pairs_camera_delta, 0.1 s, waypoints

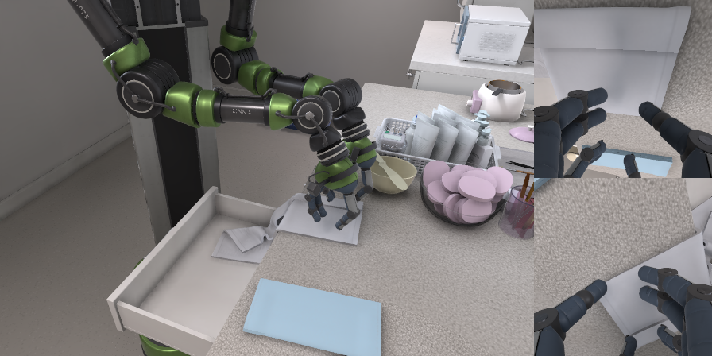R 137 87 833, -3 83 56, -77 -38 52, 32, tips 0 -25 146, 12 24 147, -12 24 147. L 178 46 912, -23 92 33, 92 31 -24, 32, tips 0 25 145, 12 -24 146, -12 -24 146. Camera 1375, 0 -83 -55

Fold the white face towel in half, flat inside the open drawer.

R: position x=+42 y=-2 z=+27 rotation rx=+0.5 ry=-2.7 rz=-2.3 grip=+1 thumb thumb_x=+0 thumb_y=+0 thumb_z=+0 index index_x=+0 index_y=+0 index_z=+1 middle middle_x=+0 middle_y=+0 middle_z=+1 | L: position x=+21 y=-4 z=+9 rotation rx=-2.4 ry=-3.7 rz=-2.9 thumb thumb_x=+0 thumb_y=+0 thumb_z=+0 index index_x=+0 index_y=-1 index_z=+0 middle middle_x=+0 middle_y=-1 middle_z=+1
